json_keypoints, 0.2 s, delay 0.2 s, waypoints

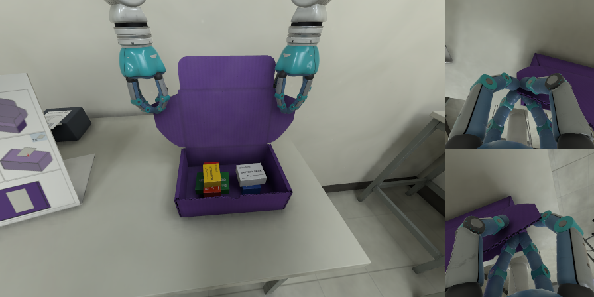R 516 -176 185, -11 0 -99, -89 -44 10, 20, tips 0 -27 124, 29 0 123, 0 6 125, -8 0 125. L 517 135 186, -10 -1 -99, 88 -47 -9, 2, tips 0 10 119, 9 0 119, 0 -5 116, -8 0 118. Base. Head -3 42. Camera 160 -4 381, 74 -4 -67, -5 -100 0
{"right": {"points": [529.7, -175.9, 304.4, 534.4, -167.4, 183.1, 498.5, -184.9, 187.1], "thumb": [0.0, -27.4, 123.6], "index": [29.4, 0.0, 123.4], "middle": [0.0, 6.1, 124.8], "ring": [-7.9, 0.0, 124.6]}, "left": {"points": [529.5, 135.5, 305.3, 527.0, 129.7, 185.0, 507.9, 140.0, 186.9], "thumb": [0.0, 10.0, 119.0], "index": [9.4, 0.0, 118.6], "middle": [0.0, -5.2, 116.2], "ring": [-8.4, 0.0, 117.6]}, "base": [0.0, 0.0, 0.000], "head": [-0.052, 0.732]}

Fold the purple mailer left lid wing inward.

{"right": {"points": [522.9, -173.8, 303.8, 520.5, -170.5, 183.5, 501.9, -177.5, 185.3], "thumb": [0.0, -9.7, 116.1], "index": [5.0, 0.0, 113.1], "middle": [0.0, -18.8, 106.2], "ring": [16.5, 0.0, 106.8]}, "left": {"points": [523.1, 132.7, 305.6, 521.7, 128.6, 185.2, 503.3, 136.3, 186.8], "thumb": [0.0, 7.4, 118.0], "index": [3.5, 0.0, 115.6], "middle": [0.0, -4.1, 116.3], "ring": [-4.5, 0.0, 115.8]}, "base": [-0.3, 0.1, -0.001], "head": [-0.054, 0.732]}
